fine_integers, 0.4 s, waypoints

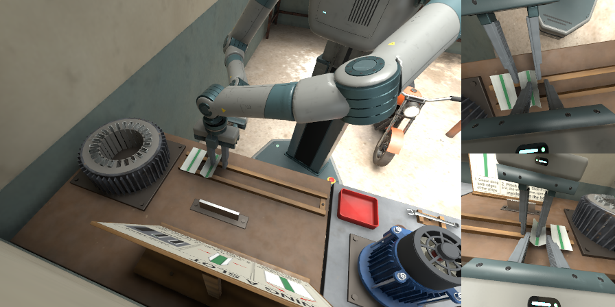R 560 -122 33, 83 35 -43, 39 -92 0, 42. L 582 -89 29, -2 4 -100, -39 92 4, 32. Base. Camera 919 258 670, -48 -42 -77, -68 73 2
55988,-12231,3306,-24390,-4946,-15456,4240,58242,-8870,2943,6230,-30689,-648,3230,0,0,0

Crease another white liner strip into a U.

55874,-12153,2052,-24331,-4933,-15488,4188,58172,-8900,3931,6243,-30664,-745,3226,-3,-3,-6
